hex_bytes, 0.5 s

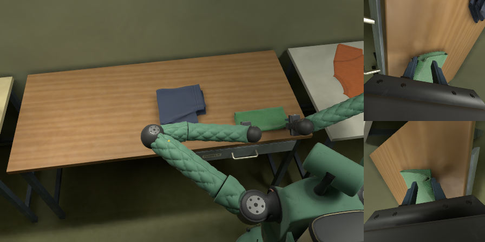R 578 1490 1100, -9 75 66, 11 66 -74, 36. L 313 1492 1059, -9 75 66, -10 -66 74, 36. Base. Camera 1656, -1 80 60, 100 2 0

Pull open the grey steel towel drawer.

7FA8077EE8157FE803AD67FE7FA7E77E8805803AC0391880805
